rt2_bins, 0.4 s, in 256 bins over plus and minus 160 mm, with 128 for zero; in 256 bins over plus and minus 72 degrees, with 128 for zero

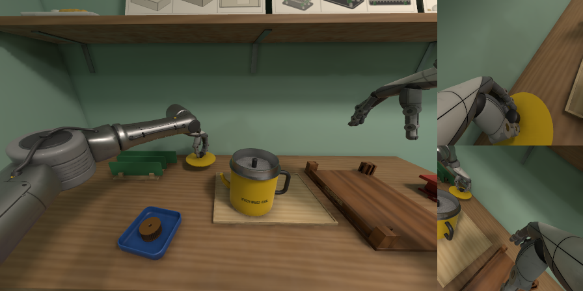R 410 -538 292, 0 0 -100, 100 0 0, 104, tips 9 -10 133, 25 112 135, 7 113 135, -11 113 131. L 790 -97 79, 0 0 -100, -72 69 0, 23, tips 15 -26 134, 25 -65 135, 7 -66 135, -11 -43 67. Base. Head -14 24. Camera 145 -25 410, 88 -22 -41, -24 -97 0

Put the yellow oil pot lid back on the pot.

0 128 128 128 128 128 128 0 128 128 128 128 128 128 128 128 128 128 128 128 98 114 191 128 128 133 237 129 122 126 128 130 127 128 130 127 128 127 125 128 128 128 128 128
